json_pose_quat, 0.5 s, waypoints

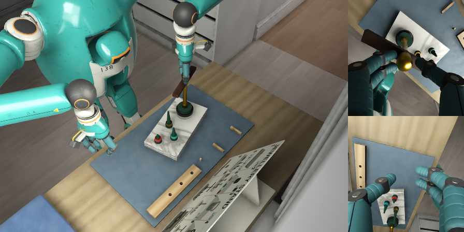R 404 -273 223, 0 0 -100, -96 -28 0, 32, tips 0 -25 145, 12 24 147, -12 24 146. L 393 109 246, 2 -1 -100, 71 -70 2, 29, tips 0 24 145, 12 -23 146, -12 -22 146. Base. Camera 915 -479 980, -45 45 -77, 73 69 -2
{"right": {"position": [0.404, -0.273, 0.223], "rotation": [0.000, -0.801, 0.599, -0.001], "gripper": 0.032, "thumb": [0.000, -0.025, 0.145], "index": [0.012, 0.024, 0.147], "middle": [-0.012, 0.024, 0.146]}, "left": {"position": [0.393, 0.109, 0.246], "rotation": [0.006, 0.922, 0.388, 0.006], "gripper": 0.029, "thumb": [0.000, 0.024, 0.145], "index": [0.012, -0.023, 0.146], "middle": [-0.012, -0.022, 0.146]}, "base": [0.000, 0.000, 0.000]}

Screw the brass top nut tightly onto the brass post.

{"right": {"gripper": 0.033, "index": [0.012, 0.024, 0.146]}, "left": {"position": [0.393, 0.111, 0.246], "rotation": [0.003, 0.558, 0.830, 0.004], "middle": [-0.012, -0.023, 0.146]}}
